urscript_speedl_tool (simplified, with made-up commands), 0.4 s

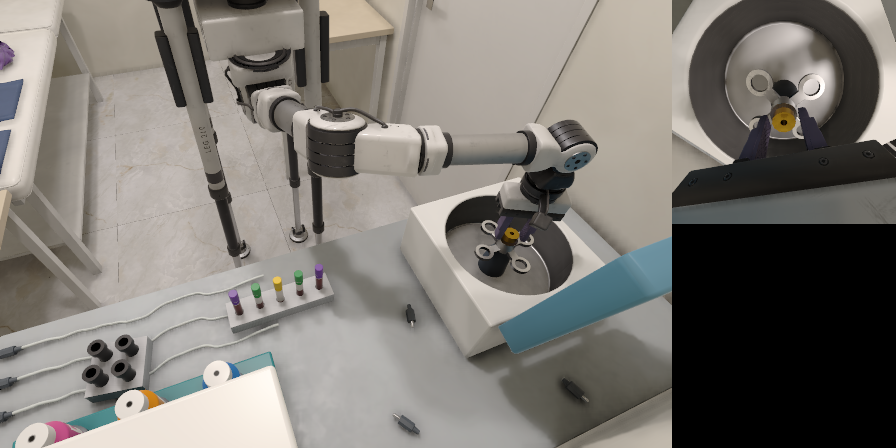R 375 594 472, 0 100 0, -99 0 11, 39. Base. Camera 775, 2 77 64, 100 -3 0

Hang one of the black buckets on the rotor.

speedl(in_tool([0.005, 0.020, -0.048, 0.00, 0.02, -0.02]), a=5)
rq_move(164)
set_base([0.000, 0.000, 0.000])
